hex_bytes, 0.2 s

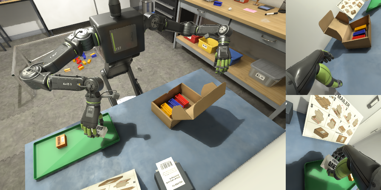R -236 630 354, -1 100 1, -23 1 -97, 40, tips 16 20 124, 21 74 126, 4 74 125, -12 73 122, -28 70 109. L 439 608 757, -3 99 -17, 18 17 97, 80, tips 15 1 124, 21 -94 126, 4 -95 125, -13 -95 121, -28 -96 106. Base. Camera 760, -3 74 67, 100 4 0

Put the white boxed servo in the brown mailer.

A276BE7E07FE7E96A8BDF8008008008008008008008008008008008008008008007FF8057FF8008008002AE800800800800800800800800800800800800800800800800800800
